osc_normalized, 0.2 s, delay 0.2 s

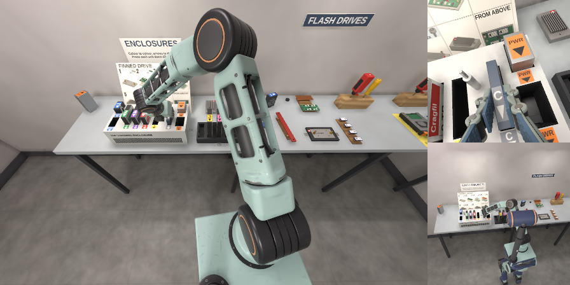R 623 262 138, 60 -9 -79, -15 -99 0, 17. Base. Head -9 53. Camera -6 124 689, 60 -9 -79, -15 -99 0

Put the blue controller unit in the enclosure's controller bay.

[0.001, 0.000, -0.005, -0.002, -0.004, 0.002, 0.60, 0.000, 0.000, 0.000, 0.000, 0.000]
